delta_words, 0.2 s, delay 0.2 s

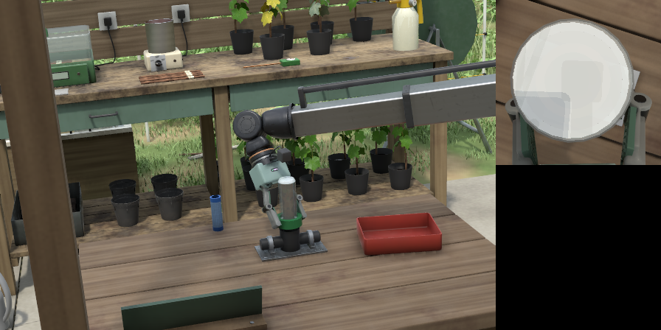R 41 694 1709, 31 81 -50, -85 0 -53, 56. Base. Camera 770, -2 31 95, 100 7 0

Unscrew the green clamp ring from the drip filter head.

R left 1 ccw 14 open 16 B500500500
